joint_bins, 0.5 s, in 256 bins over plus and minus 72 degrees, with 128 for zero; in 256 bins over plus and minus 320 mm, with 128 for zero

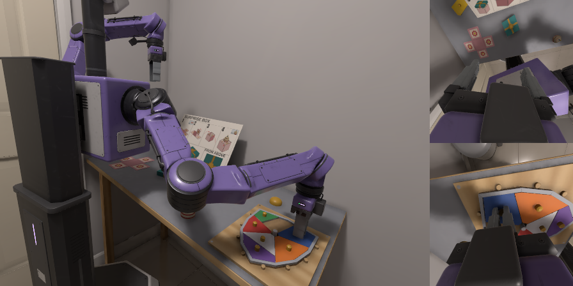R joints 131 136 66 93 -76 -121 105, 179 -695 32, 0 0 -100, -98 20 0, 11. L joints 155 15 79 95 11 -116 76, 295 -22 441, 0 0 -100, -61 -79 0, 94. Torso joints 686. Base. Camera -387 -677 399, 87 43 -24, 46 -88 8

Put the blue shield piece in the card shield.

128 128 128 128 129 127 128 76 128 128 128 128 128 128 128 255 128 128 128 128
